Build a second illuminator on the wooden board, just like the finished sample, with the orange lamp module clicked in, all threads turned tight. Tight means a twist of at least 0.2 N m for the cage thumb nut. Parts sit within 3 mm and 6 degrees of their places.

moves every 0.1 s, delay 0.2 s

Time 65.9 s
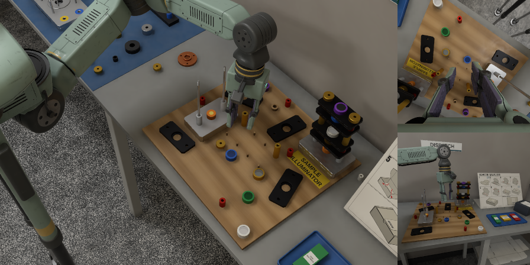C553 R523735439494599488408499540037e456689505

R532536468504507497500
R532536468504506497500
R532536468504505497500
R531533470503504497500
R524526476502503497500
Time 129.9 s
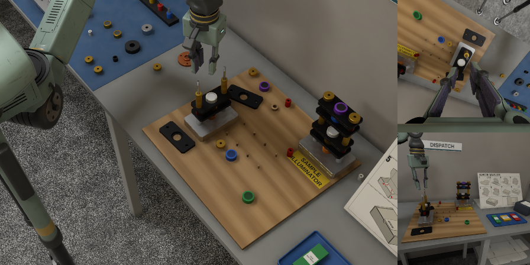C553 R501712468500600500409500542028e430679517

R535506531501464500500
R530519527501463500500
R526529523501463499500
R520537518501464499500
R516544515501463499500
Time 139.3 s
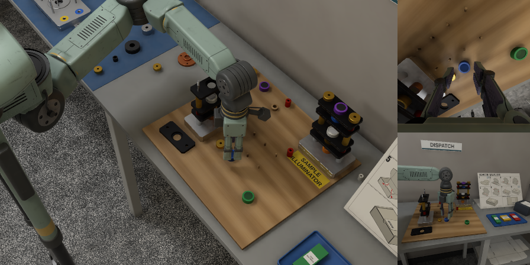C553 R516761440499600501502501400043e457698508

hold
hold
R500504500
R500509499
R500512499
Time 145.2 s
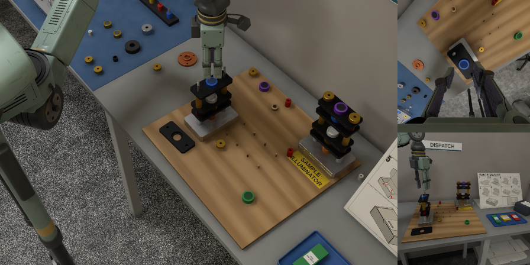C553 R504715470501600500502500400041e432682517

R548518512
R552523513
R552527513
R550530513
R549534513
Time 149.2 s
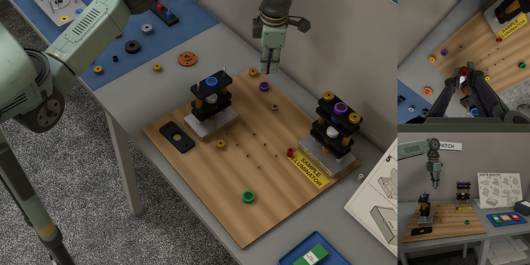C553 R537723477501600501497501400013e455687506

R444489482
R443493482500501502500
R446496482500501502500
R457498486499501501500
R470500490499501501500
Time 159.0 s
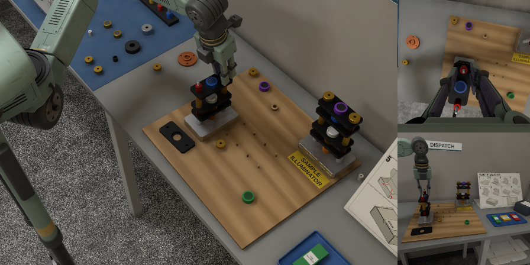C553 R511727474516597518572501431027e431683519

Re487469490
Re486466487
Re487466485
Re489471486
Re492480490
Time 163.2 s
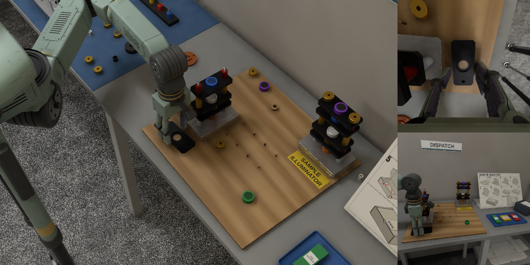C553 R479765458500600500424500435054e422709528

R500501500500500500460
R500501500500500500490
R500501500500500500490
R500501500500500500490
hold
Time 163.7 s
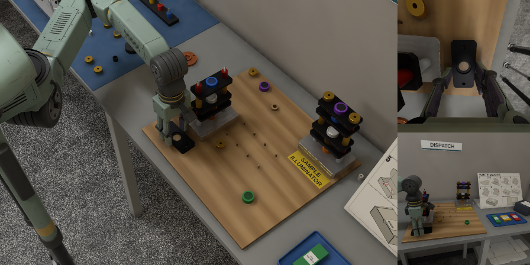C553 R479767458500600500424500435048e422709528

hold
hold
R500491500
R500480500
R500463500
R500451500e501478497
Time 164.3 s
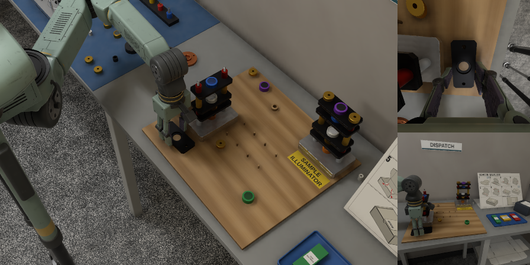C553 R479766458500600500424500435047e422709528

R500444500e502476496
R500443501500499500500e497464493
R500444501500493500500e491451489
R501444500500486500500e489451488
R503447500500475500500e495463488
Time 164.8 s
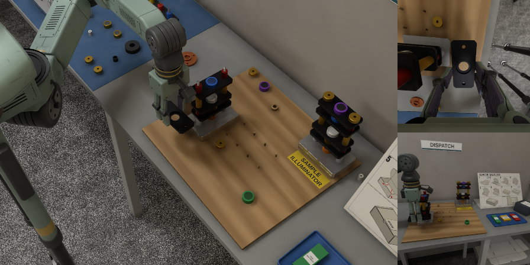C553 R479742458500600500424500435047e421697526

R504452501500467500500e496469488
R506456503500462500500
R508462504500462500500e495470486
R513470506500462500500e504483490
R519479508500464500500e510492493
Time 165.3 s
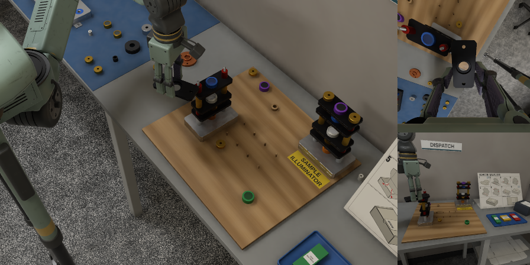C553 R480716458500600500461500408047e417676520

R525492511500464500500e515499496
R529506513500464500500e517503497
R532520514500466500500e515506499
R532526514501468499500e518514502
R526522511501476499500e517514502
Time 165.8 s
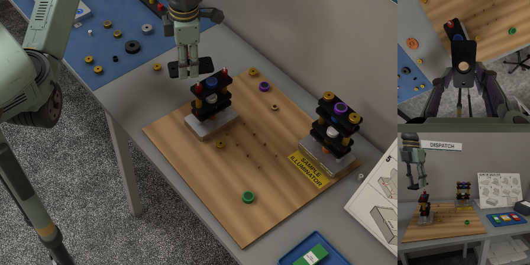C553 R489707462500600500519500402047e422672516

R518515507500485499500e511509501
R508507504500493499500
hold
R500500500
hold
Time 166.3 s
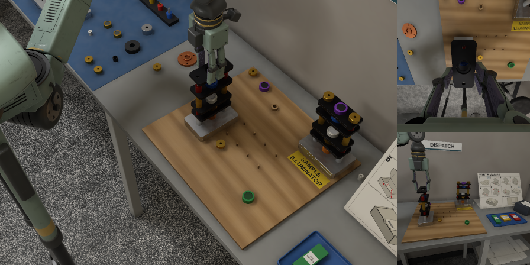C553 R502717468500600500559500419047e428676516

hold
R500501500
R500502500
R500505500
R500508500
R500510500
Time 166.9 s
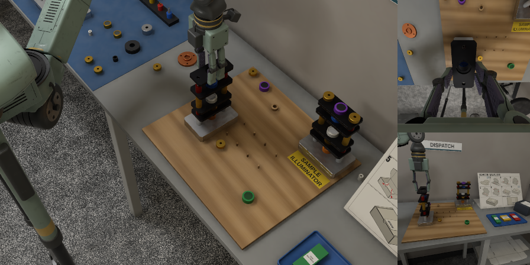C553 R502718468500600500559500419047e428676517

R500510500
R500507500
R500504500500500500511
R500502500
hold
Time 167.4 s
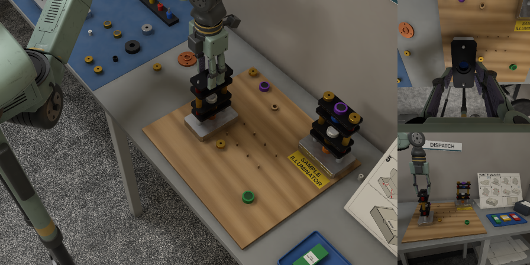C553 R502722468500600500559500419047e428678517

hold
hold
hold
R500493500
R501487501
R504485506500499500500
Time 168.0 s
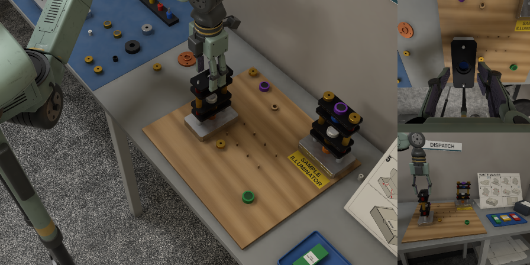C553 R502723468500600500559500419059e428678518

R510488514500497500500
R519491526500494500500
R527494536500492500480
R531499542500490500500
R532504544500488500500
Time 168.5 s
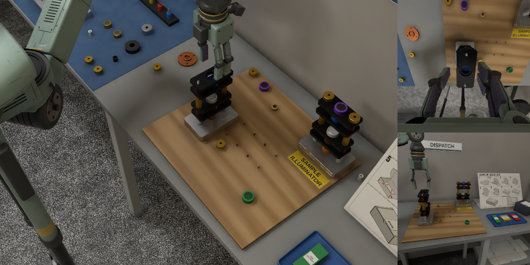C553 R506716474500600500562500422059e429676516

R532510544501487500500
R531516543501486500500
R530523540501484500500
R528529537501484499500
R524536532501485499500
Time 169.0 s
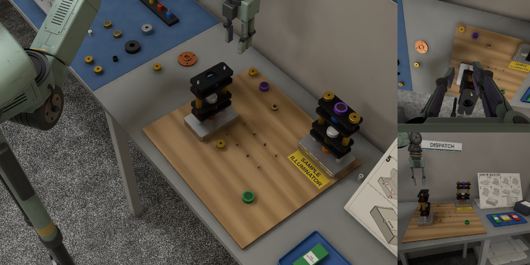C553 R522719495499600499577500436039e436679514

R521543528501486499500
R516547522501488499500
R512551516501489499500
R507553509500491499500e504527507
R504551504500493500500e501529507
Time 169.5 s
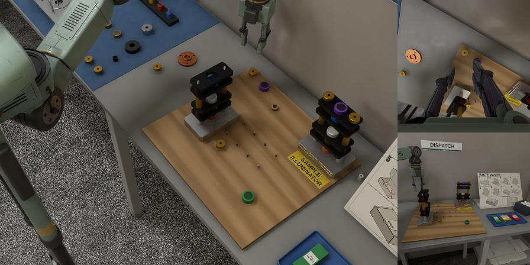C553 R533738511499600500591500458039e444689514

R501540501e498523506
R500527500e498511503
R500513500e497506502
Re498503501
hold
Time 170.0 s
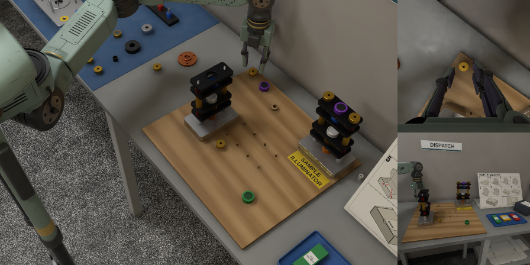C553 R535760514499600500594501467039e445700517

hold
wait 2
R500504500
R500509501
R499513501
R499512501500500499461
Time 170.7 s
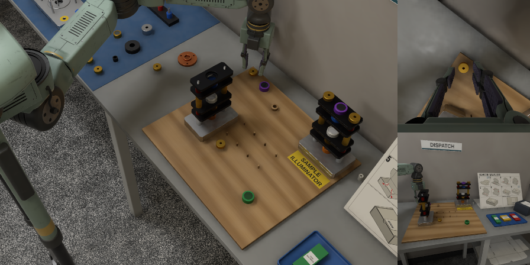C553 R535761514500600500594500467039e445701517

R500508500
hold
R500501500
hold
hold
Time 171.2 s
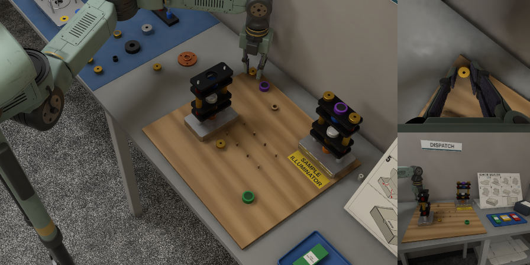C553 R535766514500600500594500467028e445703518

hold
R500492500500499500500
R500480500500497500500
R499463498500495500500
R498451496500492500500
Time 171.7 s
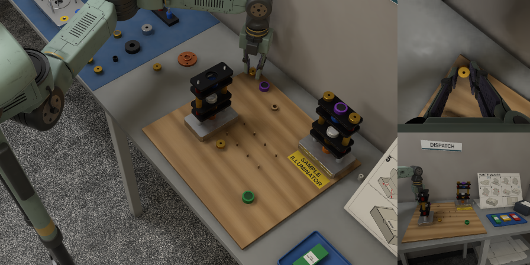C553 R535766514500600500595500467024e444703518

R496444492500489501500
R493444488500487501500
R490447483500486500500
R487450479500485500500
R483454472499483500500
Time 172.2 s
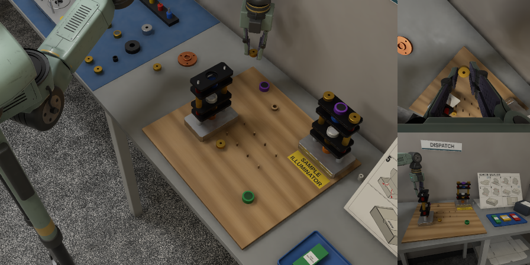C553 R533741511500600500598500483024e444690515

R480459466499483501500
R477468461500484501500
R475476457500486501500e488486498
R473485454499488501500e489496503
R473493455499490500500e490498503
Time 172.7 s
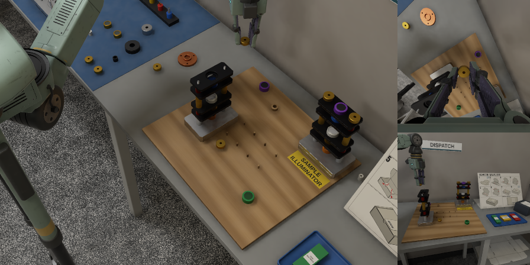C553 R524719496500600501599500511024e437676512

R478500465499493501500e492497502
R485503475499495501500e497503503
R493503487e501506503
hold
hold
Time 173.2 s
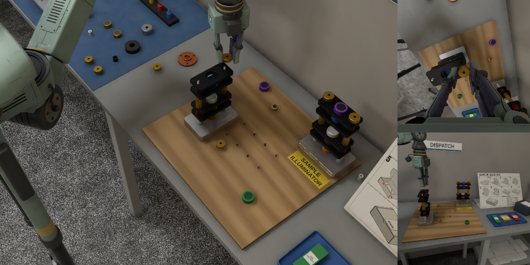C553 R513715477500600501596500527024e433674513

hold
R500502500
R500504500
R499505500
R499505500
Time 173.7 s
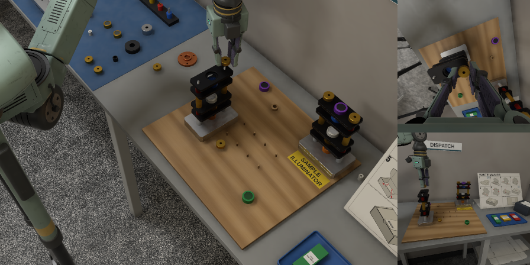C553 R512716475500600500596500528024e433675514

R500505500
R501504500
R500503500
hold
hold
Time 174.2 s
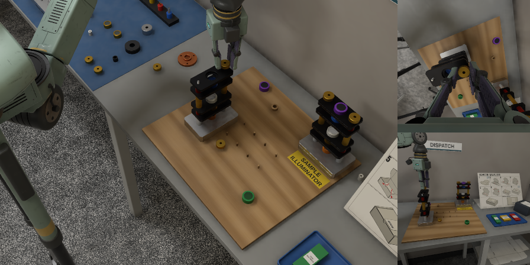C553 R512719475499600500596501528024e433676514

R500501500500521500500
R500501500500543500500
R500501500500554500500
R500501500500555500500
R500501501500555500500
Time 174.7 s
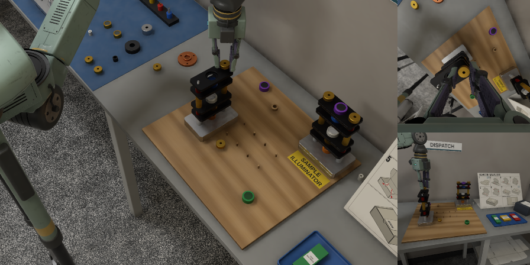C553 R512719475499600500600501500024e434679515

R500501501500554500500e502509503
R500501501500555500500
R500501500500556500500e499501501
R501501500500555500500e499499500
R500501500500554500500e499501501
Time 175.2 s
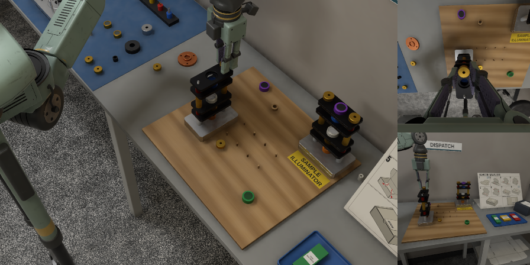C553 R512719475500600500548501412024e437685517

R501501501499555500500e499500500
R500501501499556500500
R500501501500554500500e499498500
R501501500500554500500
R501501500500554500500e499498500
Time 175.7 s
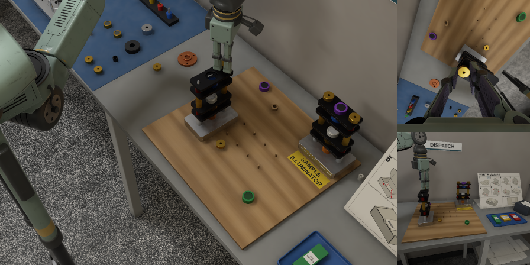C553 R512719475500600500455500411024e437685517

R501501500500555500500e499500500
R500501500500555500500e500500500
R500501501500555500500e498498500
R501501500500555500500
R501501500500555500500e501501500
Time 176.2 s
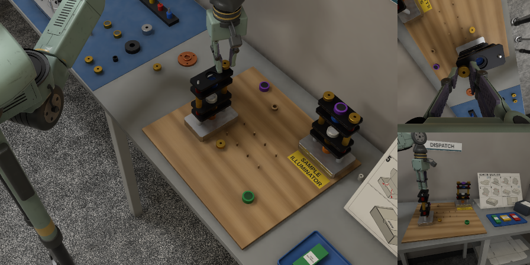C553 R512719475500600500401500486024e436685517

R501501500500554500500e500500500
R500502500500555500500e500501500
R500502500500555500500e501499499
R500502500500554500500
R500502500500555500500e499498500
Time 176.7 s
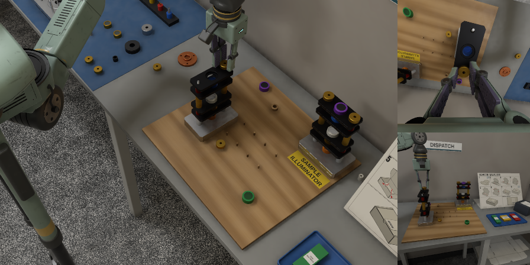C553 R512719475500600500432500574024e437685517

R501502500500552500500e499499500
R500502500500534500500
R501502500500514500500
hold
R501502500500500500500
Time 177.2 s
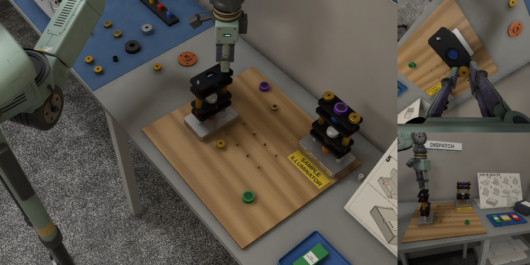C553 R512719475500600500503500600024e437685517

hold
R500502500500500500510
R500501500
R500500500500495500500
R500499500500476500500
R500499500500456500500
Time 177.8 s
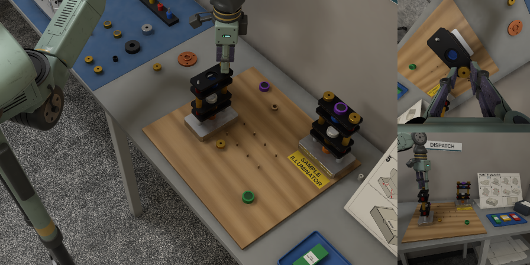C553 R512719475500600500504500600031e437686517

R501499500500444500500
R500499500500442500500
R500500501500441500500
R500500501500442500500e494491498
R500500500500442500500e498496499
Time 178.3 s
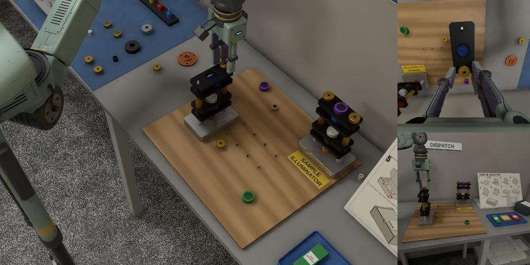C553 R512719475500600500437500578034e434679515

R501500500500441500500e500501500
R500500500500442500500e499498499
R500500500500442500500e500501501
R500500500500442500500e499498500
R500501500500442500500e500500500
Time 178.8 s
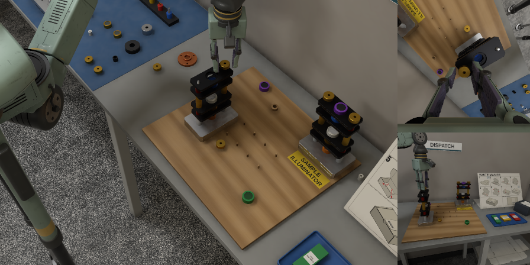C553 R512719475500600500401500486034e433676514

R500500500500441500500e501503501
R500500500500442500500e501502501
R500500500500442500500e500501500
R499500500500440500500e499498499
R499500500500441500500e500500500
